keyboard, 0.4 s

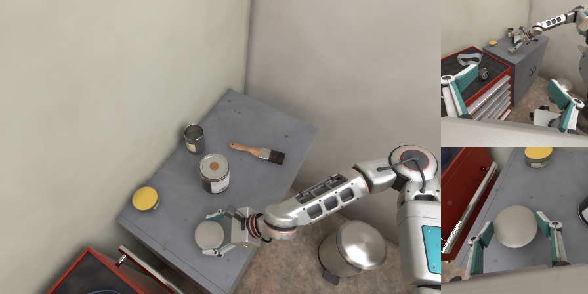R -48 848 216, -72 69 6, 8 0 100, 93. L 10 570 -411, -7 36 93, 99 17 1, 144. Camera 900, -2 84 54, 100 2 0

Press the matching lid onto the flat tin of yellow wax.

R> a76 r8 w44 e6 x10
